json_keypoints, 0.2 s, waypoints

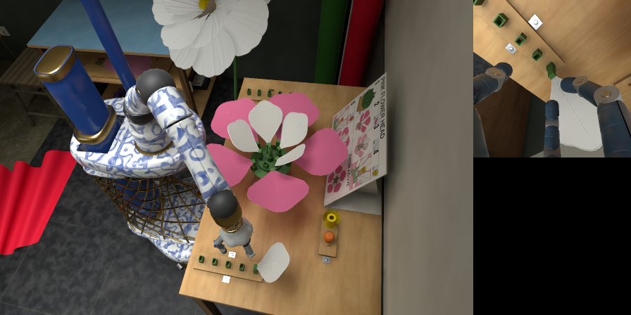R 471 -355 923, 13 -4 -99, 95 30 11, 52, tips 0 -60 146, 18 10 147, -18 10 146. Base. Camera 635 -702 1933, -21 53 -82, 97 21 -11
{"arm": {"points": [456.1, -350.3, 1041.8, 437.4, -365.9, 919.0, 505.4, -344.4, 926.8], "thumb": [0.0, -60.1, 146.4], "index": [18.1, 10.1, 147.1], "middle": [-17.9, 10.5, 146.5]}, "base": [0.0, 0.0, 0.000]}

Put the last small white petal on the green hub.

{"arm": {"points": [457.9, -367.2, 996.9, 441.1, -373.6, 873.0, 511.6, -367.0, 883.8], "thumb": [0.0, -59.5, 146.5], "index": [17.8, 10.7, 147.1], "middle": [-18.0, 10.5, 146.4]}, "base": [0.0, 0.1, 0.000]}
